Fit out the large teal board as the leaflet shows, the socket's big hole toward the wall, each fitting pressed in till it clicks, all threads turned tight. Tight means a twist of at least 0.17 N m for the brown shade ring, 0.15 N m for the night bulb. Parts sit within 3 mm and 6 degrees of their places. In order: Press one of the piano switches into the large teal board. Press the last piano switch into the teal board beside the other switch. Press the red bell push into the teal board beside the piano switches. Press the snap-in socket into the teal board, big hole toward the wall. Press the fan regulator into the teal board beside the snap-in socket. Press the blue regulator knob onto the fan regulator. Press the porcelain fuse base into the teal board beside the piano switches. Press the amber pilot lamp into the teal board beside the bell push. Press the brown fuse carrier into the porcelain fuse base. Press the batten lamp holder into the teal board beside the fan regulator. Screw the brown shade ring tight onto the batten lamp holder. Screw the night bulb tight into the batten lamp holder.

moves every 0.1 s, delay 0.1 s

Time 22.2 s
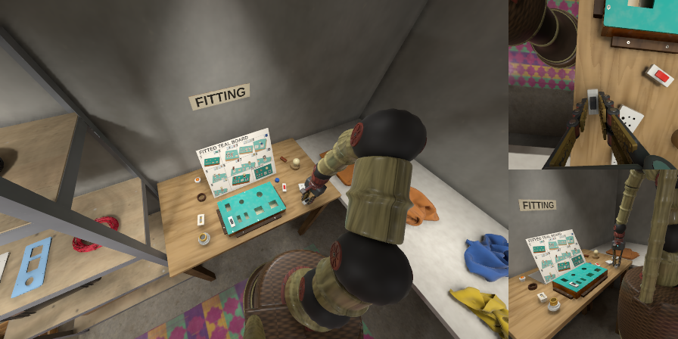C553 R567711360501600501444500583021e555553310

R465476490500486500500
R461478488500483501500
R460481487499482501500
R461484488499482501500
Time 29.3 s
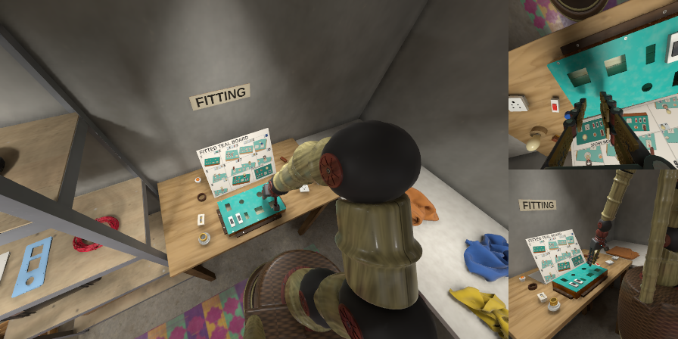C553 R513697361491592537401496486029e531543288

R551505532514510500500
R547506529513509499500
R538506523510507499500
R528504518507506499500
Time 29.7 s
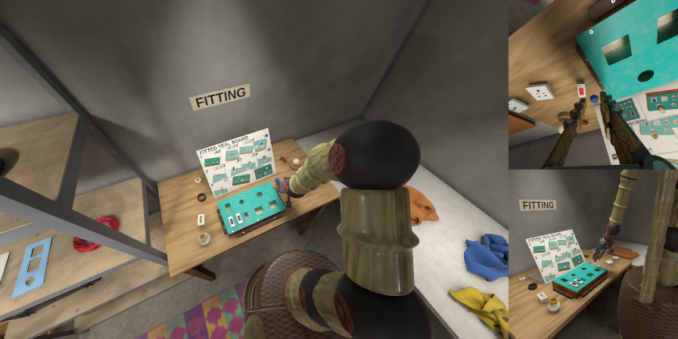C553 R532699374495584555400496498029e537547294

R516503510
hold
hold
R500500499
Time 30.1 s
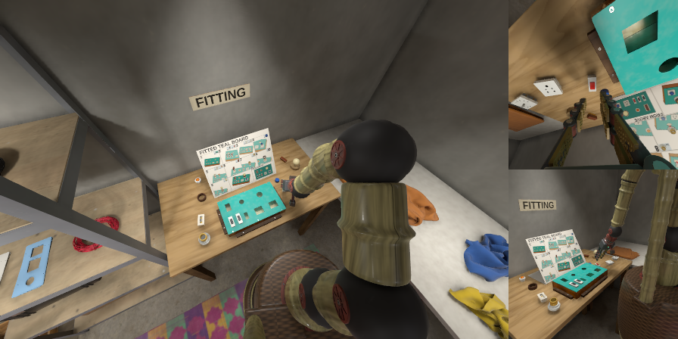C553 R538700378498581558400496502029e540549297

R501501500500500499512
R500504503494500499500
R499508507488500500500
R500509508484500500500
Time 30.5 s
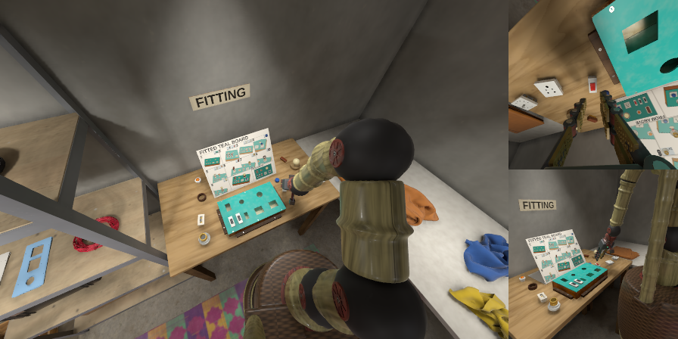C553 R538701380499585553400497502029e540550298

R501509506483500500500
R500508504484500500500
R500509503484500500500
R500510502484500500500
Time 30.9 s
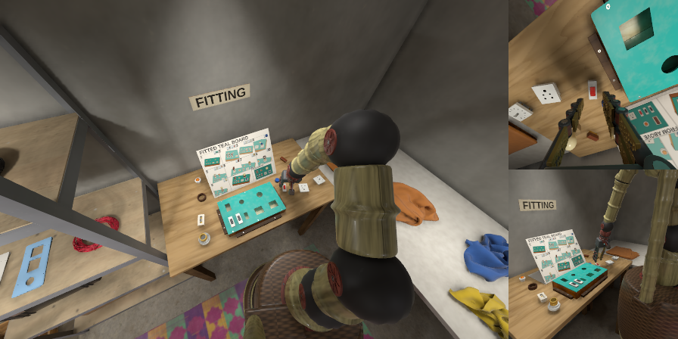C553 R538705382500595531400499503041e540551306

R500510502484501500500
R500511501483501500500
R500513500484500500500
R500516499490500500500
